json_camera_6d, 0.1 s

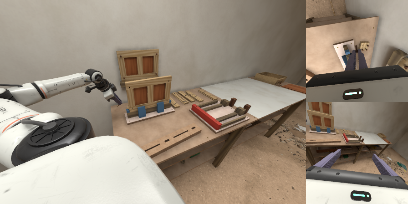R 438 214 -103, 18 -18 97, 98 -8 -20, 128. L -234 0 718, 21 49 85, -42 -74 53, 11. Base. Head 57 33. Camera 543, 0 -84 -55
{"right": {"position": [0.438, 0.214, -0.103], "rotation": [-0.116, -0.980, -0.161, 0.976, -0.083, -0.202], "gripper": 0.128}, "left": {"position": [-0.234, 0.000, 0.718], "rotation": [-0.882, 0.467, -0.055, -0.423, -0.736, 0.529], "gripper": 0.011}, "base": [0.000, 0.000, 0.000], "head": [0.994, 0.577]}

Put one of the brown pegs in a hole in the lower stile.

{"right": {"position": [0.439, 0.214, -0.103], "rotation": [-0.116, -0.980, -0.161, 0.976, -0.083, -0.201], "gripper": 0.128}, "left": {"position": [-0.236, 0.015, 0.697], "rotation": [-0.943, 0.330, -0.029, -0.294, -0.794, 0.532], "gripper": 0.000}, "base": [0.000, 0.000, 0.000], "head": [0.994, 0.577]}
